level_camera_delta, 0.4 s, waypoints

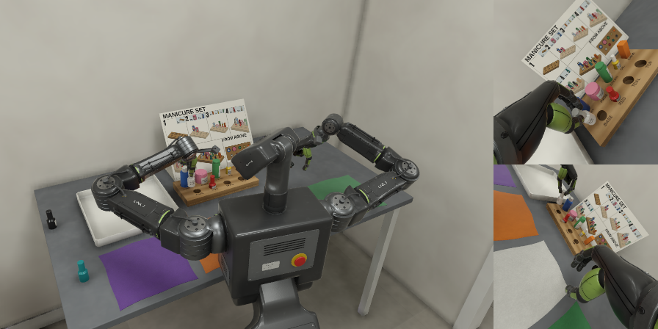R 236 786 1317, 1 100 -2, -89 1 45, 38, tips 15 20 124, 24 73 125, 6 73 125, -10 41 65, -21 39 59. L -179 829 1314, -2 99 15, 13 15 -98, 10, tips 15 -32 124, 23 -56 125, 6 -59 125, -10 -43 56, -22 -42 51. Base. Camera 967, 2 51 86, 100 -5 0

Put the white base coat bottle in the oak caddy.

R500500500500500500499t500499500i500500500m500500500r500500500l500500500 L519524519500500500490t501485495i499507497m501508497r500500500l501500500 B500500500
